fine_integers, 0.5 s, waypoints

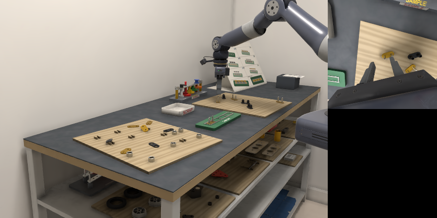R 680 12 69, 0 1 -100, 73 -68 0, 44. Base. Camera -447 1120 381, 79 -55 -25, -57 -82 1
67970,1220,6862,-28785,-12500,-95,4357,0,0,0

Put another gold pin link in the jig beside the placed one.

69384,-358,5803,-28788,-12671,-141,4357,8,2,5
